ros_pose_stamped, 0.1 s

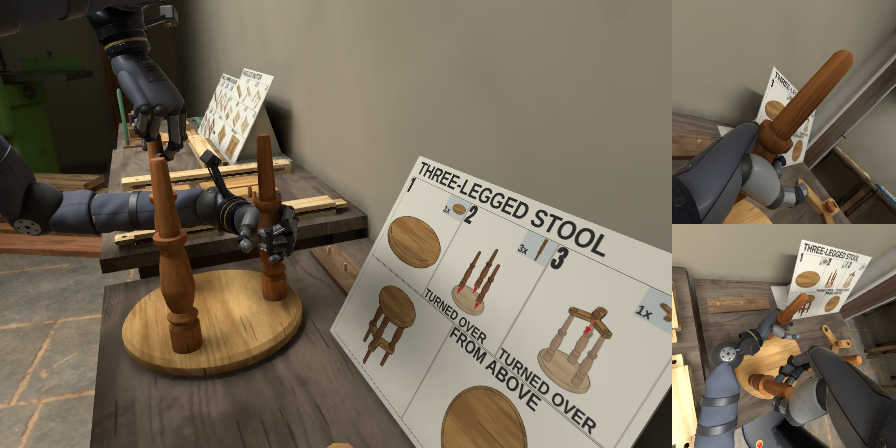R 391 137 276, -18 31 -93, 49 -79 -36, 17, tips 14 32 124, 24 62 124, 5 65 125, -10 43 56, -22 42 51. L 502 -35 149, -39 -91 -13, -90 41 -14, 5, tips 24 -10 124, 18 -30 83, 6 -31 76, -8 -25 78, -20 -38 104. Base. Camera 260 -635 437, 47 80 -37, 86 -51 -2
right_pose: {position: {x: 0.3906, y: 0.1367, z: 0.2758}, orientation: {x: -0.946, y: -0.270, z: 0.047, w: 0.176}}
right_gripper: {position: 0.0169}
right_thumb: {thumb_x: 0.0143, thumb_y: 0.0317, thumb_z: 0.1236}
right_index: {index_x: 0.0241, index_y: 0.0618, index_z: 0.1244}
right_middle: {middle_x: 0.0047, middle_y: 0.0654, middle_z: 0.1249}
right_ring: {ring_x: -0.0104, ring_y: 0.0427, ring_z: 0.0558}
right_little: {little_x: -0.0218, little_y: 0.0416, little_z: 0.0509}
left_pose: {position: {x: 0.5022, y: -0.0347, z: 0.1494}, orientation: {x: 0.366, y: -0.657, z: 0.401, w: 0.523}}
left_gripper: {position: 0.0053}
left_thumb: {thumb_x: 0.0239, thumb_y: -0.0103, thumb_z: 0.1243}
left_index: {index_x: 0.0184, index_y: -0.0303, index_z: 0.0833}
left_middle: {middle_x: 0.0058, middle_y: -0.0308, middle_z: 0.0764}
left_ring: {ring_x: -0.0081, ring_y: -0.0250, ring_z: 0.0784}
left_little: {little_x: -0.0197, little_y: -0.0384, little_z: 0.1040}
base: {forward: 0.0000, left: 0.0000, turn_left: 0.000}

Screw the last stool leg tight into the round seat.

right_pose: {position: {x: 0.3916, y: 0.1349, z: 0.2759}, orientation: {x: -0.942, y: -0.276, z: 0.053, w: 0.182}}
right_gripper: {position: 0.0019}
right_thumb: {thumb_x: 0.0168, thumb_y: 0.0576, thumb_z: 0.1132}
right_index: {index_x: 0.0220, index_y: 0.0514, index_z: 0.1209}
right_middle: {middle_x: 0.0054, middle_y: 0.0501, middle_z: 0.1185}
right_ring: {ring_x: -0.0107, ring_y: 0.0431, ring_z: 0.0557}
right_little: {little_x: -0.0210, little_y: 0.0407, little_z: 0.0515}
left_pose: {position: {x: 0.5029, y: -0.0358, z: 0.1453}, orientation: {x: 0.366, y: -0.655, z: 0.399, w: 0.527}}
left_gripper: {position: 0.0047}
left_thumb: {thumb_x: 0.0233, thumb_y: -0.0111, thumb_z: 0.1243}
left_index: {index_x: 0.0183, index_y: -0.0304, index_z: 0.0832}
left_middle: {middle_x: 0.0056, middle_y: -0.0323, middle_z: 0.0709}
left_ring: {ring_x: -0.0090, ring_y: -0.0246, ring_z: 0.0722}
left_little: {little_x: -0.0182, little_y: -0.0366, little_z: 0.1032}
